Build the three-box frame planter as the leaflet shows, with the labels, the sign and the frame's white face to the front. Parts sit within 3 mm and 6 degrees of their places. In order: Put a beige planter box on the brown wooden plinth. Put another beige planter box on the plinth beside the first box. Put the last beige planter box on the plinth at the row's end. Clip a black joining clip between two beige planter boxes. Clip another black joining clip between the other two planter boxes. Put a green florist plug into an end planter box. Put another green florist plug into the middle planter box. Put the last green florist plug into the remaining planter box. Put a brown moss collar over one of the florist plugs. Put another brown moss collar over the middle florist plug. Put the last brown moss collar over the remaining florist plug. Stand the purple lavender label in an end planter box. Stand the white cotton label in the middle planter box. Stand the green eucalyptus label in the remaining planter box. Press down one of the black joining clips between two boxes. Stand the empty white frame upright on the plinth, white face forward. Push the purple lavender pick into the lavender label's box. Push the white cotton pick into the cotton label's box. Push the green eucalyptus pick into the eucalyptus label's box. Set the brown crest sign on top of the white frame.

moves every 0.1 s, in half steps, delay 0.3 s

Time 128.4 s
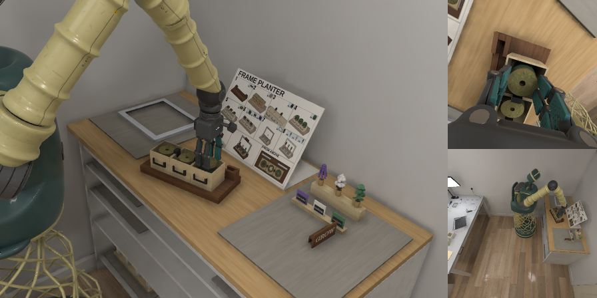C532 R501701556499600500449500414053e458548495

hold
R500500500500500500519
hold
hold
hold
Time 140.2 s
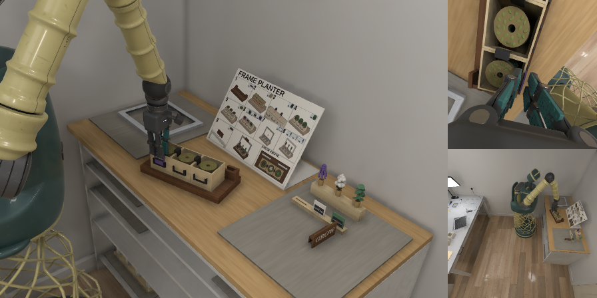C532 R459702568500600502449501414016e434541511

hold
R500490500
R500474500
R507464499500502500500
R517462494
R534468489500502500505
R555480481500504500500
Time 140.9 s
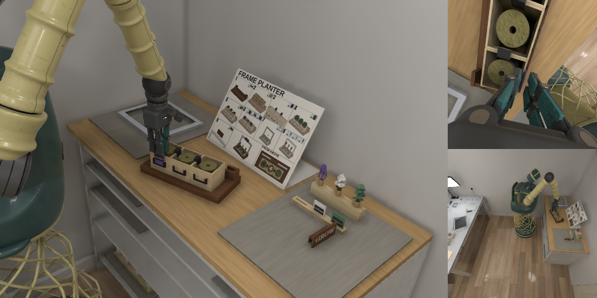C532 R460698568500600502449501414016e433539510

R575490476500506500500
R589500470500506500497e551514472
R597504467500506500500e558518470
R602506466499508499500e556520474
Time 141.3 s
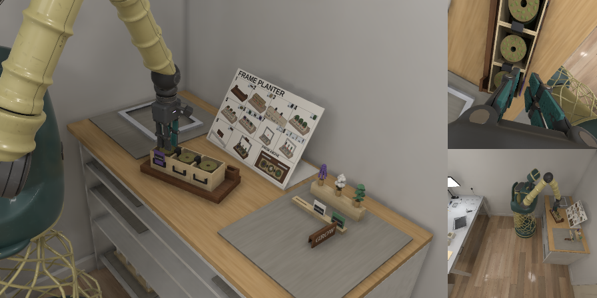C532 R469692564500600502446502416021e434537503

R602506466499508499500e552522479
R600506467499506499500e549524479
R600506467499506499500e549524479
R600506467499508499500e548526477
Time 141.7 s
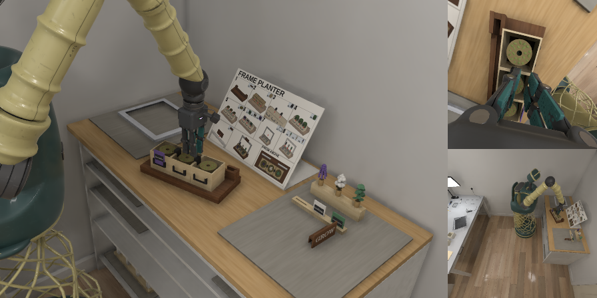C532 R491693557500600502442501419018e446541495

R599506469499508499500
R600506467500506497500
R600506467500506497500
R600506467499506499500
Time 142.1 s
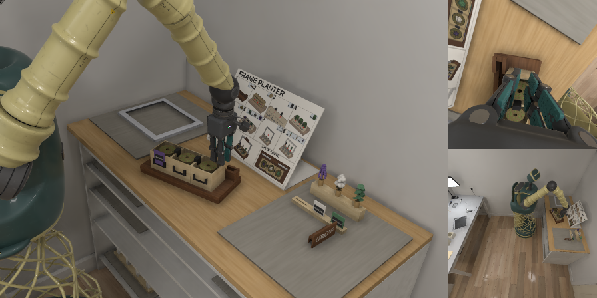C532 R513694549499600501438500422018e458546489

R600504467499508499500e549536479
R600506467500508500500e549538476
R600506467501506499500e547540481
R600506467500506497500e545542483
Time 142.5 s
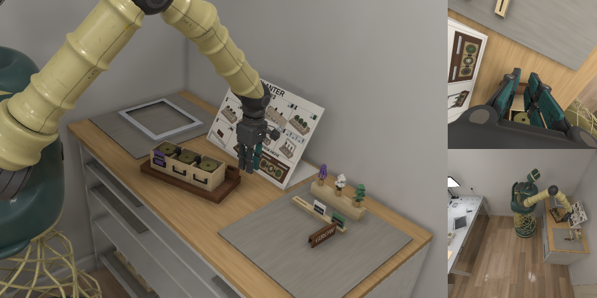C532 R535696541499600501434500425018e469553485

R600506467499508499500e544546484
R599506469499508499500e544548487
R599506469499506499500
R599508469500506497500
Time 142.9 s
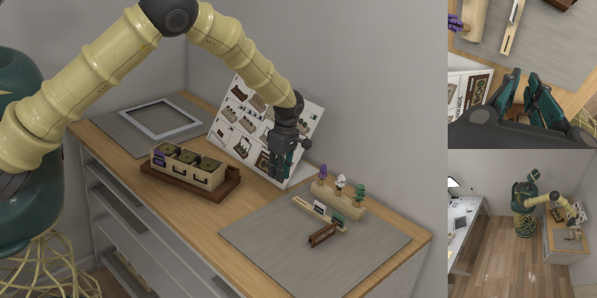C532 R557697533499600501430500429018e480563479

R588518471501506499500
R571530477501506499500
R545538486
R521536496
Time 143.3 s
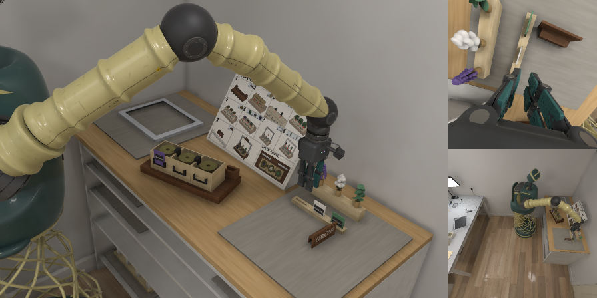C532 R579699525499600501426500433018e490574476

R506524500
R499510501499500499500
R499502501
hold
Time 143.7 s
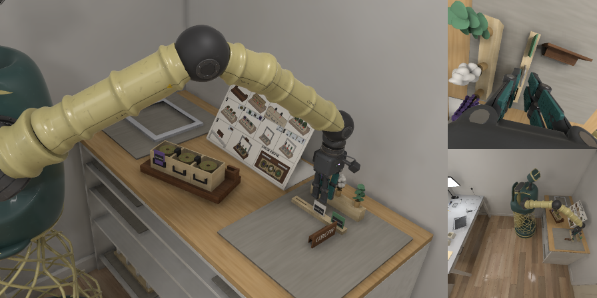C532 R588707522499600501425500434018e497585476

hold
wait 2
R499498501
hold
R499498501
